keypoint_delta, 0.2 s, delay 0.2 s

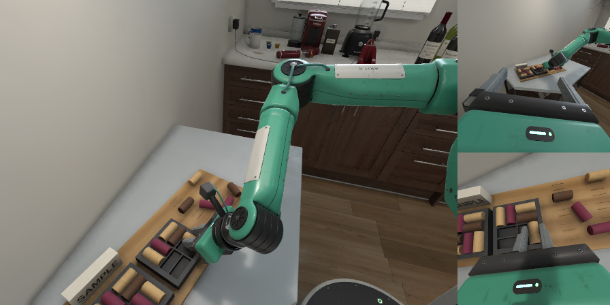R -62 509 311, -59 73 34, 50 0 86, 25. L 114 259 -137, -55 13 82, 83 12 54, 110. Base. Camera 554, 3 63 78, 100 -4 0

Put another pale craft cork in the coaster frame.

R499489505500500500500500500 L500500500500500500500500500 B500500500
